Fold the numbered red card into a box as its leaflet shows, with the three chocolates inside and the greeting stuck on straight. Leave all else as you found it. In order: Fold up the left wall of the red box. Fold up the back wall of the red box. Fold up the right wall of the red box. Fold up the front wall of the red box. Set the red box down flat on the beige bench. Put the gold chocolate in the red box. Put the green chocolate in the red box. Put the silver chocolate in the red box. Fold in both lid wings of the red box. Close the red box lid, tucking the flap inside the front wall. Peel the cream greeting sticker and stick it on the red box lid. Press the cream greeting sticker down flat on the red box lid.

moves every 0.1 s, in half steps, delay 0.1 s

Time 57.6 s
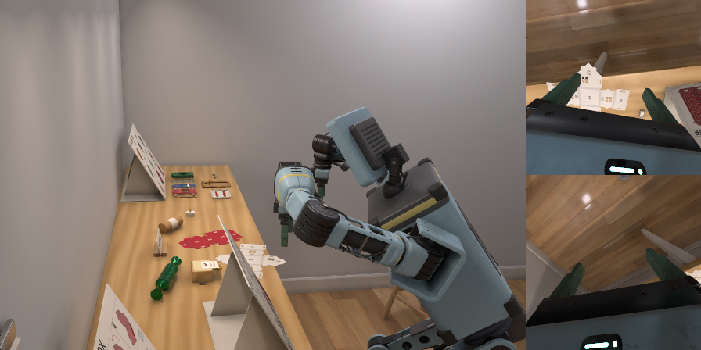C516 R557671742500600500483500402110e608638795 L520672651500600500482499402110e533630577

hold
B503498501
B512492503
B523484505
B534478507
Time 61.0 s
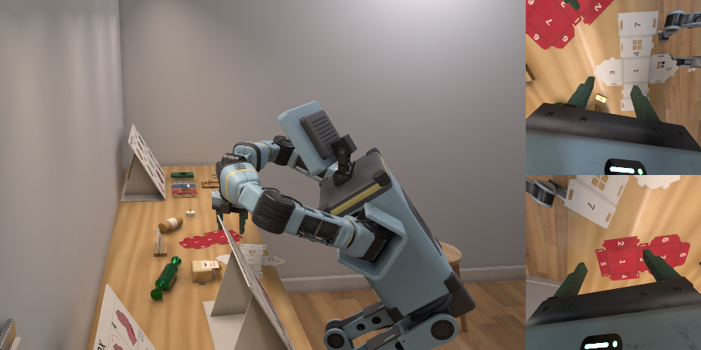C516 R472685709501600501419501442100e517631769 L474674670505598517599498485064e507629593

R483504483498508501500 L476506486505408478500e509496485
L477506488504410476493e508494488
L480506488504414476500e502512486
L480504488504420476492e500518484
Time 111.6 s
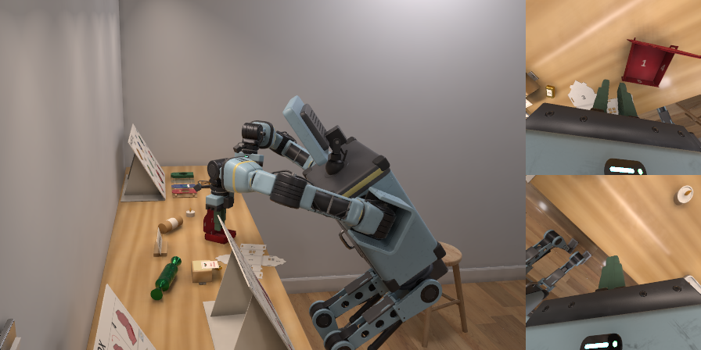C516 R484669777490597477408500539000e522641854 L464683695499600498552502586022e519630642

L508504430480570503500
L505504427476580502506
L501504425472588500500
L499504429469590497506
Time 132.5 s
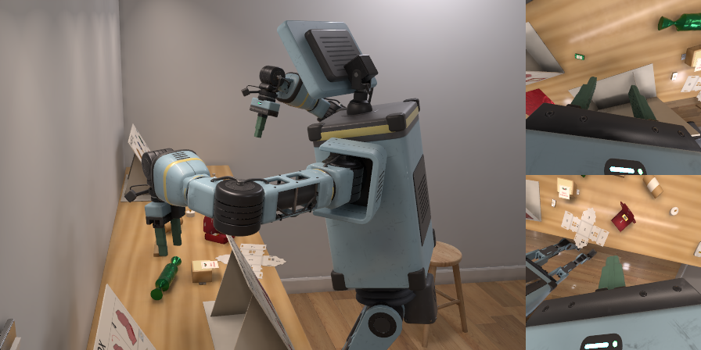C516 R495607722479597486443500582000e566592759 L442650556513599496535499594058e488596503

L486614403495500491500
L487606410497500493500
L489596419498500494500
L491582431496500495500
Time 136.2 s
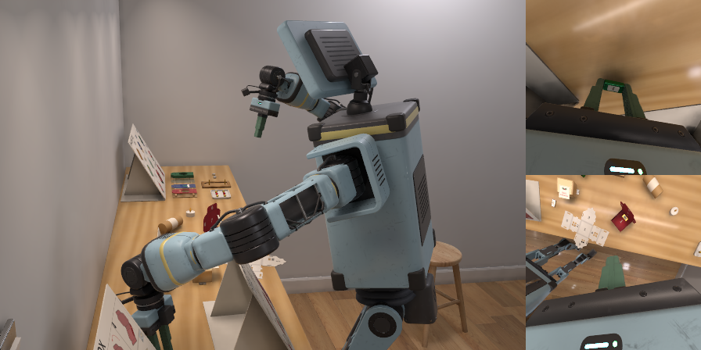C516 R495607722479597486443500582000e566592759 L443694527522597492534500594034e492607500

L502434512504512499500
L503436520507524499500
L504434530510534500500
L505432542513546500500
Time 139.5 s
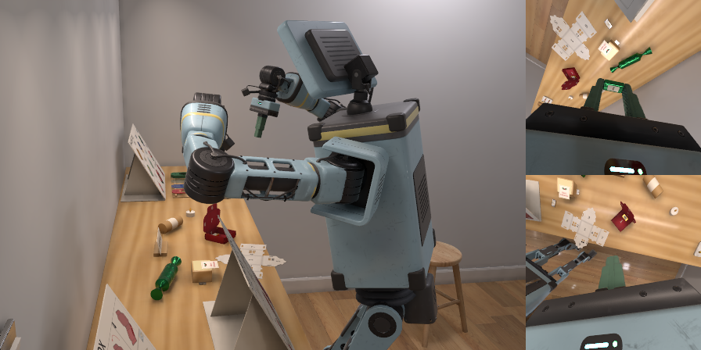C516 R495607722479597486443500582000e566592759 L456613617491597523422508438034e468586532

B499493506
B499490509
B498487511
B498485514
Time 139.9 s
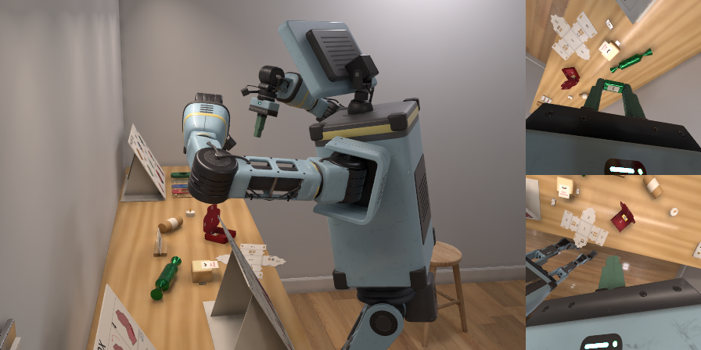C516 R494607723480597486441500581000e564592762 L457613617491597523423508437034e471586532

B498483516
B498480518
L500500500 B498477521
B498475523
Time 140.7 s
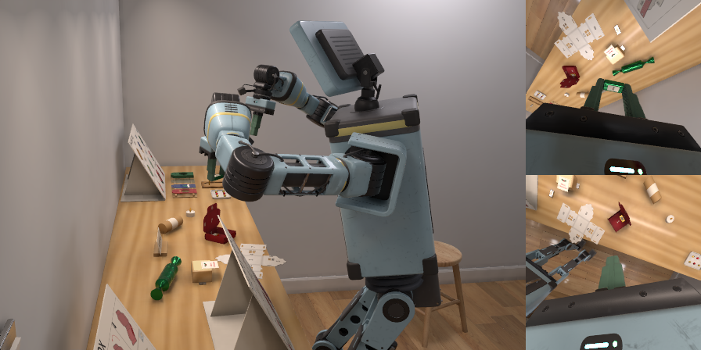C516 R491607730482597484432500573000e556592777 L467613620488597522431508428034e491586538

B497465531
B497464532
B497463533
B496462534
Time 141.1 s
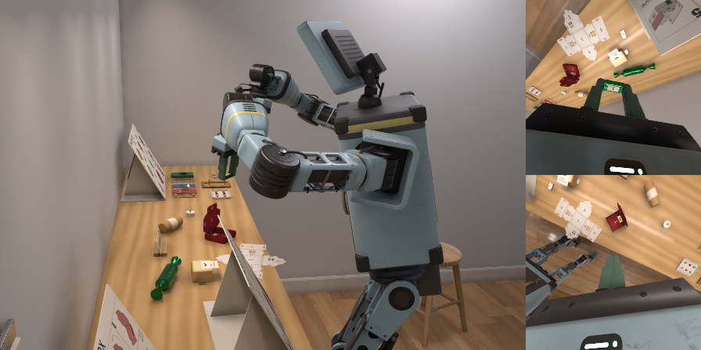C516 R487607736483597482425500566000e545592791 L475613624486597520439508421034e510586546

B496462535
B497461536
B497461536
B497461535
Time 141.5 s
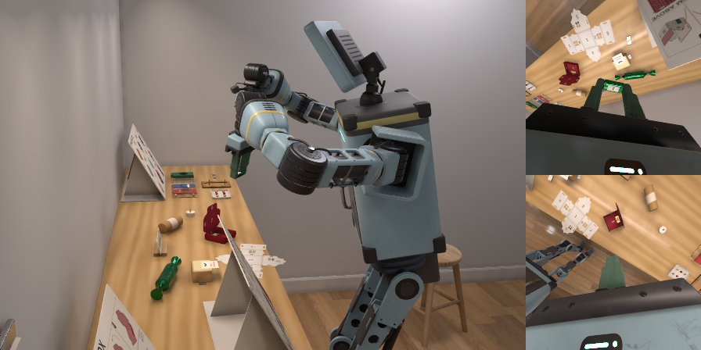C516 R482607741485597480418500557000e534591802 L483613629484597519448508415034e526586555

B496461535
B496461535
B496461535
B497461535
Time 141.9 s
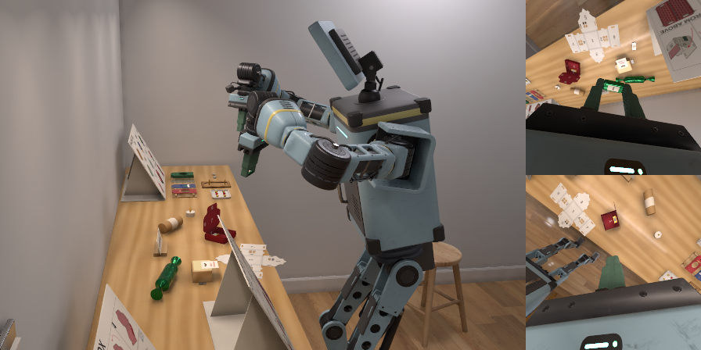C516 R478607746488597479413500549000e526592810 L489613634482597517457508410034e537586563

B497462534
B497464532
B497466531
B497467530
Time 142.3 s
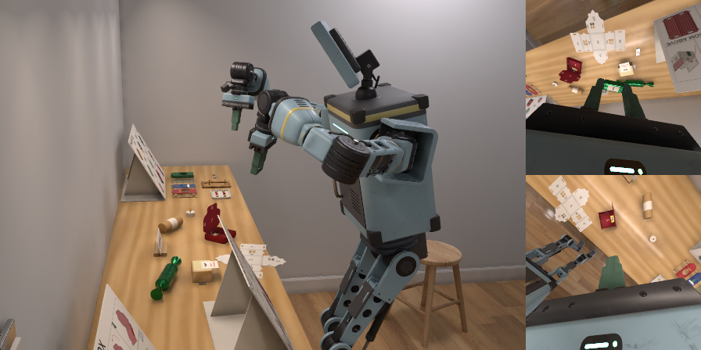C516 R472607751490597477408500540000e513592819 L495613640481597515466508406034e550586574

B497468529
B497470527
B497472525
B497474523
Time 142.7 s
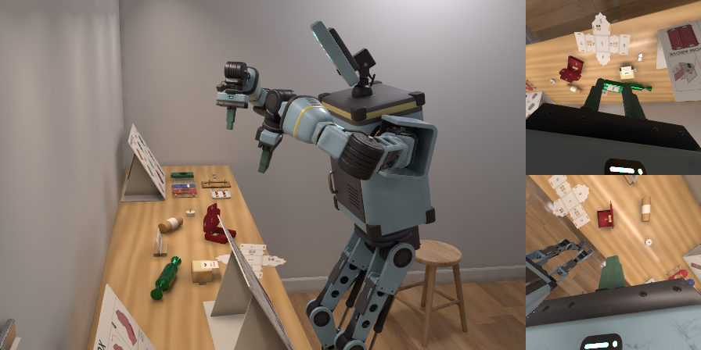C516 R467607754492597476405500531000e500592827 L501613646479597513476508403034e563586587

B498477522
B498479520
B498481517
B498484514
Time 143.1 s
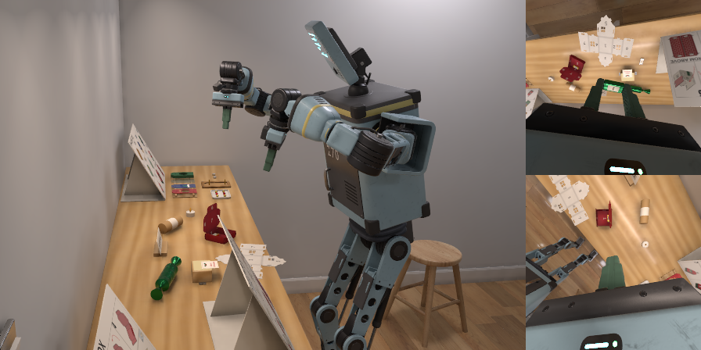C516 R463607755494597476403500524000e492592830 L504613650478597512482508402034e569586595

B499487512
B499489510
B499492507
B499495505
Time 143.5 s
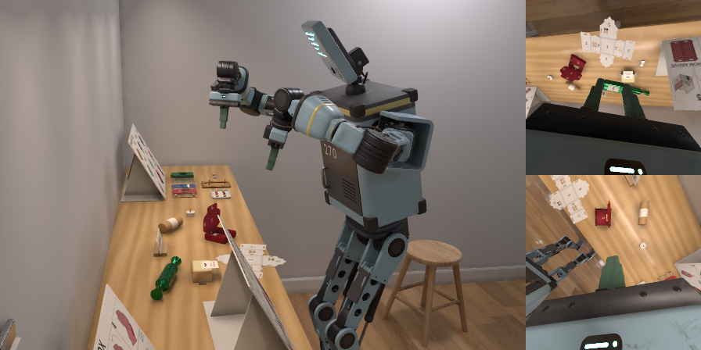C516 R461607757494597476402500521000e488592832 L505613653478597511485508401034e572586600

hold
hold
hold
hold
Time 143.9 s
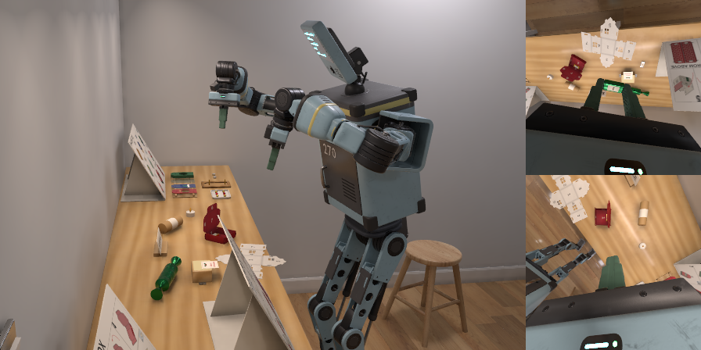C516 R461607757495597476402500520000e487592832 L506613653478597511486508401034e573586600

hold
hold
R500508500 L500508500e496512498
R499520498502500499500e491524495 L499520498502500499500e488532497
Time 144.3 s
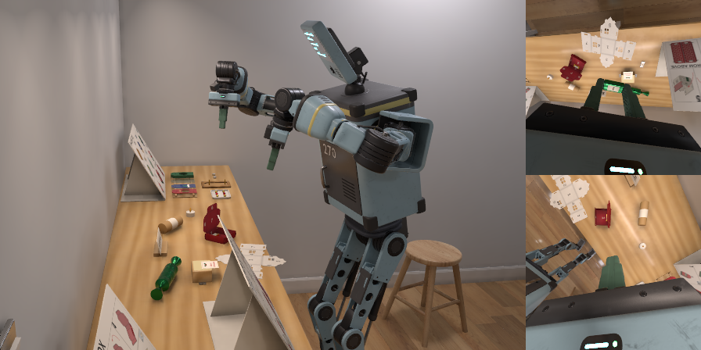C516 R461607757494597476402500520000e487592832 L506613653478597511486508401034e573587600

R496532498500500497500e484542493 L497532500500500497500e479550493
R496538498500500497500e479552493 L497536500500500497500e475560492
R498546501e478562495 L499544498e474570490
R501546502e479566493 L500548500e477574490
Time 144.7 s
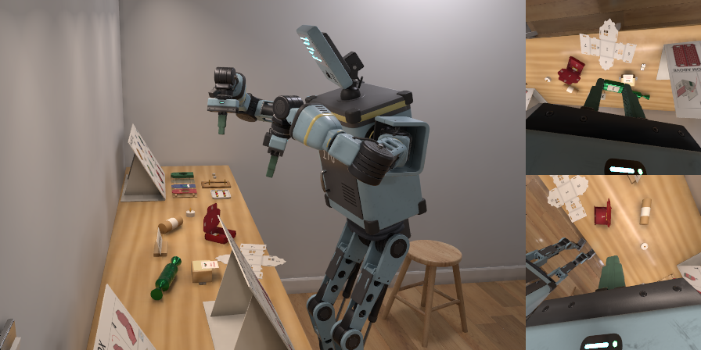C516 R460616756497597477402502521000e483603831 L505622653480597512486509401034e568601598

R503550500e483566495 L500552500e479576493
R502546499e486558496 L501544502e483566495
R500538500e489548496 L500536500e486554496
R501532502e489542496 L500530500e488544497
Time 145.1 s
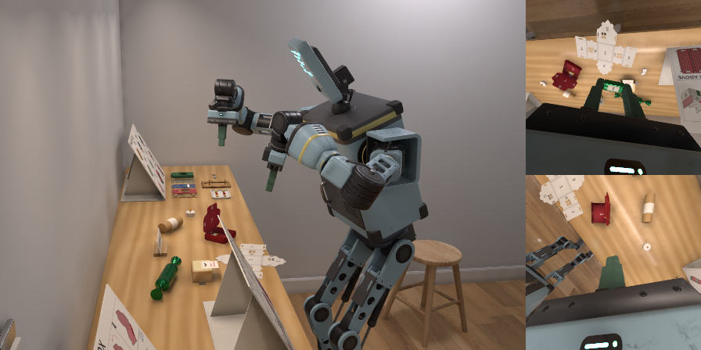C516 R460626756496597476402501521000e480616830 L505632653480597512486509401034e564615597

R501532502e489542496 L500532500e488546497
R500532500e489542496 L501534502e488548497
R502536499e491546495 L500536500e488550497
R502536499e491546495 L502536499e489550499
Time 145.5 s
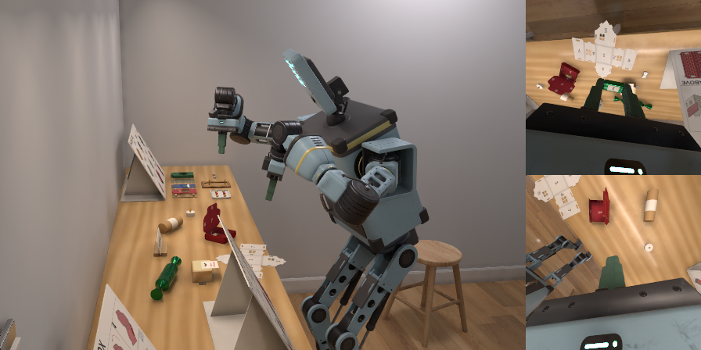C516 R461632756496597476402501521000e478624830 L505639653480597511486509401034e562623597

R500534500e492544496 L500534500e490548498
R500538500e493544498 L500538500e492548499
R500534500e493540498 L501534502e492544499
R500534500e493542498 L501534502e492546499
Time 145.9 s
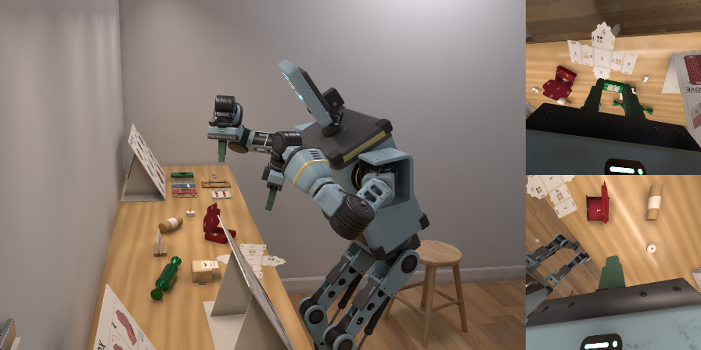C516 R461642756496597476402501521000e476635828 L505648653480597511486509401034e559636596

R501536502e495542497 L500534500500500503500e492546499
R500538500498500501500e496544498 L500538500e492546499
R500540500e494546499 L500540500e492548499
R500544500e495548497 L500544500e490552500
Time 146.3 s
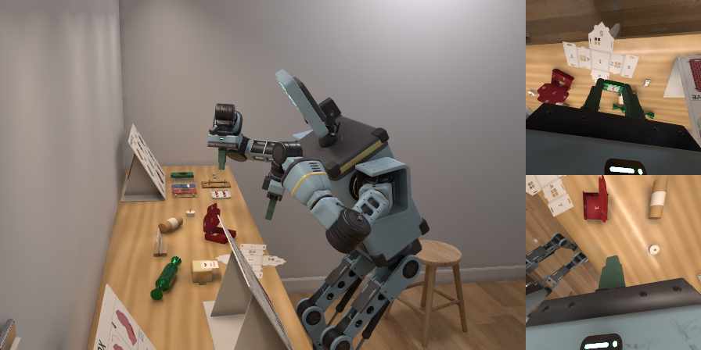C516 R461648756496597476402501521000e475643828 L506655653478597511486508401034e558644596

R500544500e495546497 L500544500e490554500
R500540500e493542498 L500540500e488552502
R500538500501500502500e494540499 L500540500e488550502
R501536502e494538499 L500536500e488548502
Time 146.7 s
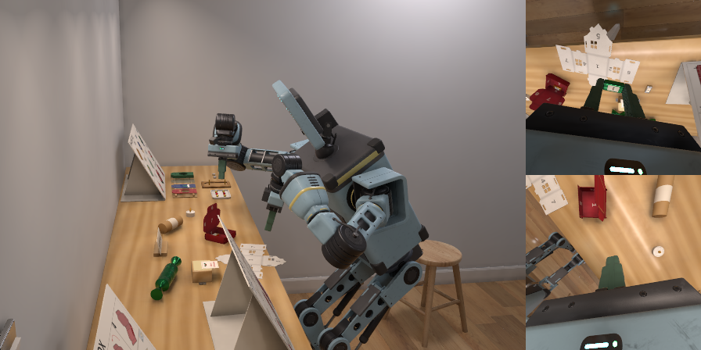C516 R461659756495597476402500521000e474655828 L506665653478597511486508401034e555658596

R501528502e493536498 L500528500e486542501
R500518500e495524497 L500518500e487530503
Le493516503
hold
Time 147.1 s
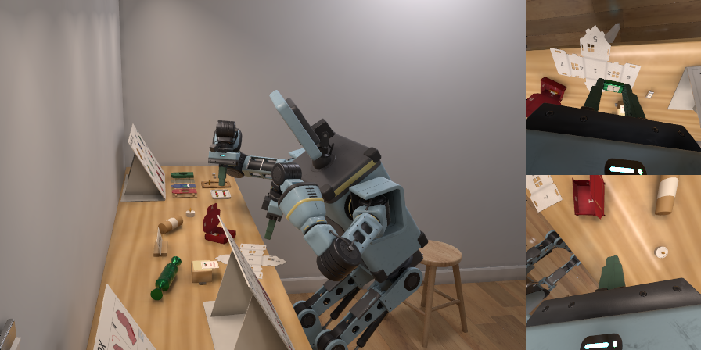C516 R461664757495597476402500521000e473660827 L506670653478597511486508401034e553664597

hold
hold
hold
L489506519498502501500e488492504
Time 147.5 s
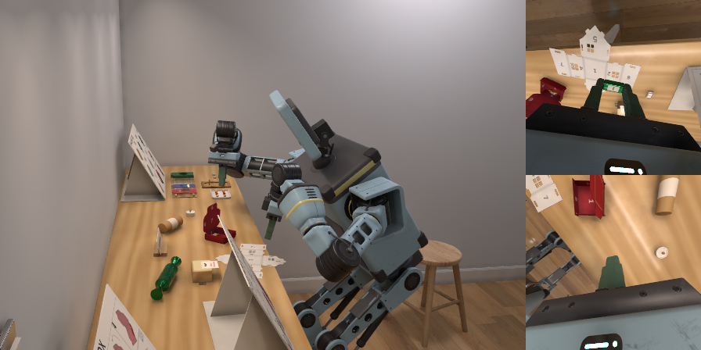C516 R461664756495597476402500521000e473660827 L506670653478597511486508401034e553665597

L474510541498506501500e473478511
L453518569498510501500e455460523
L434524594497514503500e439446536
L422530617497518503500e415454563
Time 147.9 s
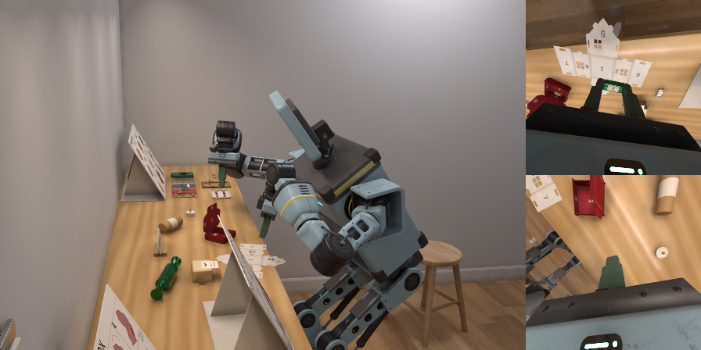C516 R461664756495597476402500521000e472660827 L500672662478597511482507402034e547660600

L413534628497520503500e401480587
L408538635495522504500
L410536634497522505500
L418532625498518504500
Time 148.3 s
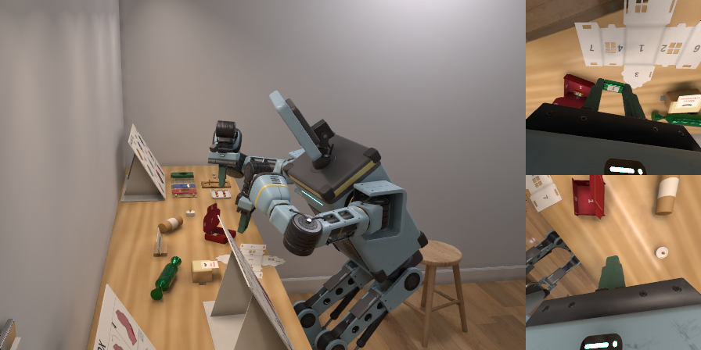C516 R461664756495597476402500521000e473660827 L479681692479597510466502406034e521654625

L428528609498516504500
L447522581498512504500
L466514550500508503500
L483506524
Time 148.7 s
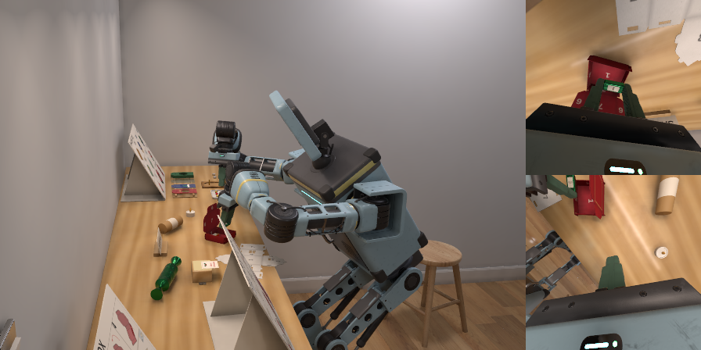C516 R461664757495597476402500521000e473660827 L466686711478597510457500410034e514654640

L495502507500502500500
hold
hold
hold
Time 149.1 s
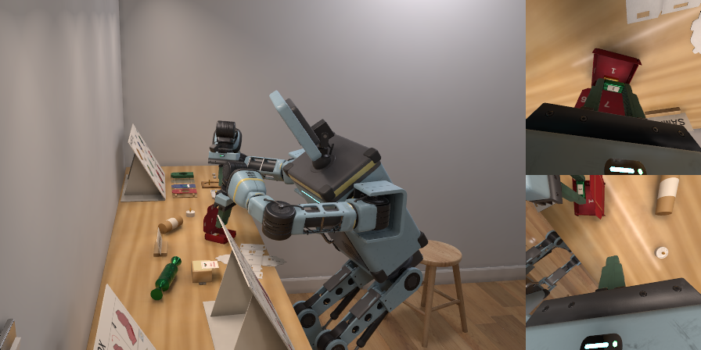C516 R461664756495597476402500521000e473660827 L464686714478597511455500411034e512654643

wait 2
L501520504
L502540506
L501542504
L500534503
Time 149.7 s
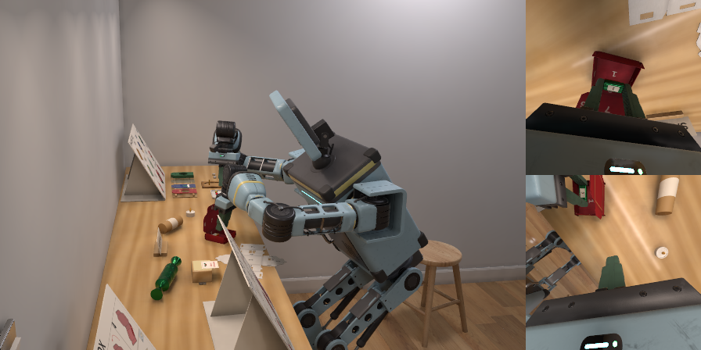C516 R461664756495597476402500521000e473660827 L464691715478597510455500411034e512656643

L498526501
L498520501
L494514502
L491510505
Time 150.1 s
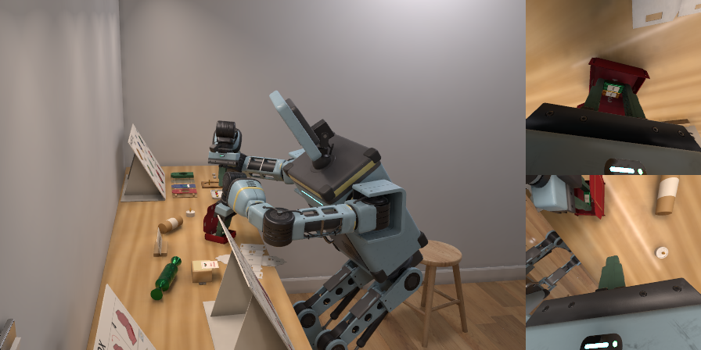C516 R461664756495597476402500521000e473660827 L464697715478597511455500411034e513660644

L491506505
L493504503
hold
L498502501500500500510
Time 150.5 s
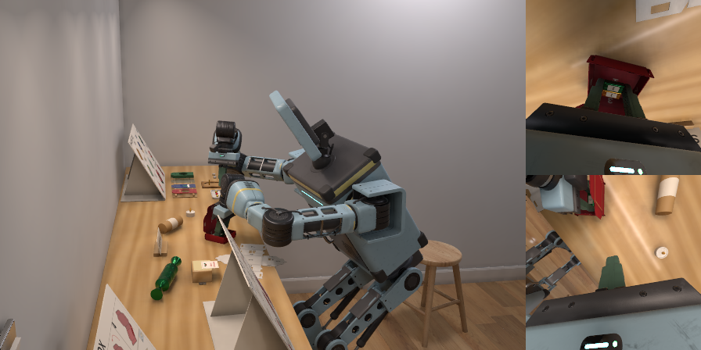C516 R461664756495597476402500521000e473660827 L462698716478597511455500411034e512660645

hold
L500500500500500500503
hold
L502496499
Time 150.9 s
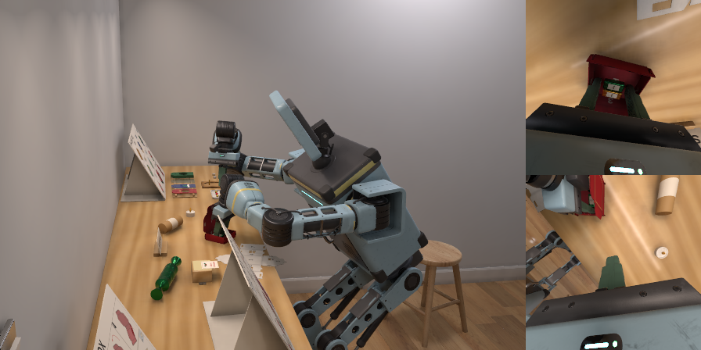C516 R461664756495597476402500521000e473660827 L462699716478597511455500411042e512660645

L503488497
L507476497
L526450487
L543428473
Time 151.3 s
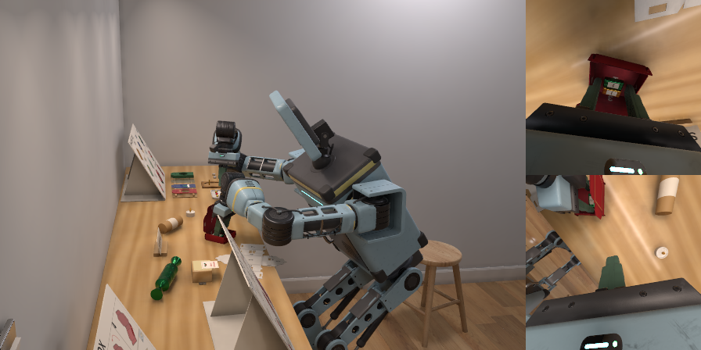C516 R461664756495597476402500521000e473660827 L463696716478597511455500411042e512659644

L538426452502492499500
L524434434502480496513
L513438418504466492500
L511438404506452488500e535450441
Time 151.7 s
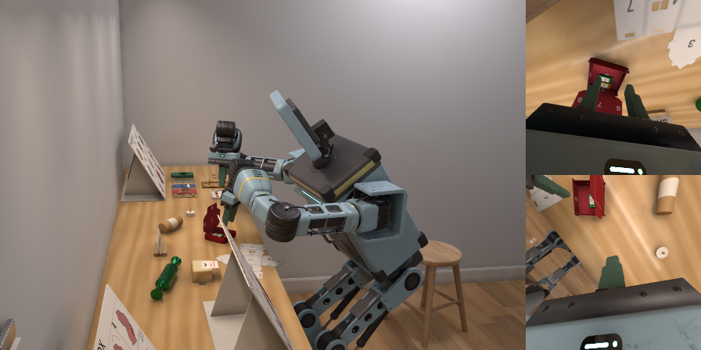C516 R461664756495597476402500521000e473660827 L470681706478597510461501408046e516652635

L509440393507438487500e546436435
Re500498500 L507442384506426485500e551434439
L505448381506420485500e553440447
L503450379504416486500e553444455
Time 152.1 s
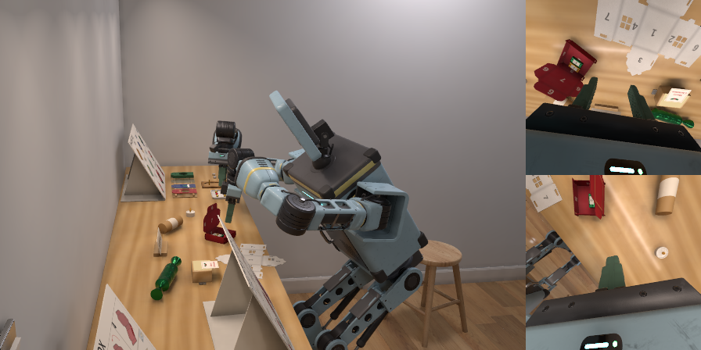C516 R461664756495597476402500521000e473660827 L472666680484599506514508401055e528636619

L503454379502412486500e551448464
L500458382501412489500e546450474
L499466390498418491500e538464480
L501472399497424493500e529478485
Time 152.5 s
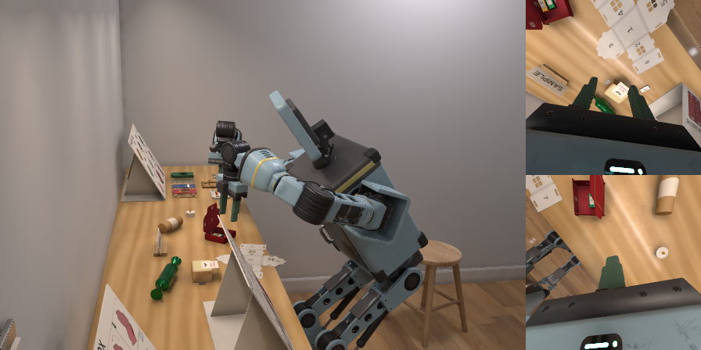C516 R461664756495597476402500521000e473660827 L473656654491600500572506431055e538626612

L503482411498434494500
L501494422497446497500
L503530433497456497500
L504568441497460497503
